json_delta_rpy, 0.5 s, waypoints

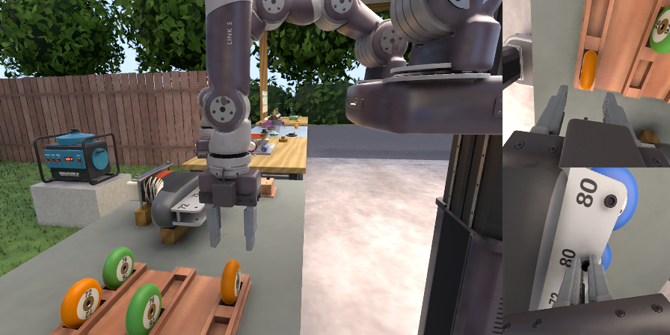R 494 -49 124, 0 0 -100, -87 -50 0, 12. L 357 242 114, 0 0 -100, 100 1 0, 52. Base. Camera 226 653 353, 22 -94 -25, -98 -22 -2

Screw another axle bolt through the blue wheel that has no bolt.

{"right": {"position": {"x": 0.0, "y": -0.3, "z": -1.9}, "rotation": {"roll": -0.1, "pitch": 0.0, "yaw": -69.6}, "grip": 0.00}, "left": {"position": {"x": 0.1, "y": -0.2, "z": 0.1}}}
